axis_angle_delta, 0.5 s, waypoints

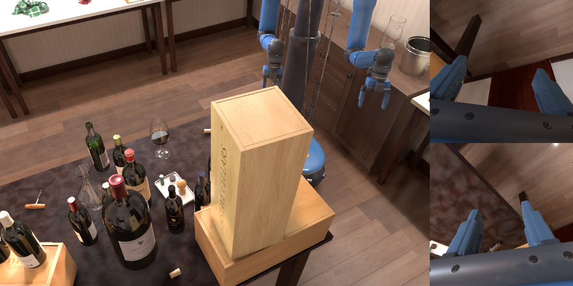R 364 -180 1026, 20 -1 -98, -10 99 -3, 56. L 499 278 1095, 33 0 -94, -1 100 0, 94. Base. Camera 1867 -269 2188, -68 -9 -73, -13 99 1

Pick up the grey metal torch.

right position: 0.1 -0.1 0.0; rotation: 0.37 0.92 0.08 0.1
left position: 0.1 0.0 -0.1; rotation: 0.93 0.36 0.02 0.5
base: 3.8 0.9 -1.3
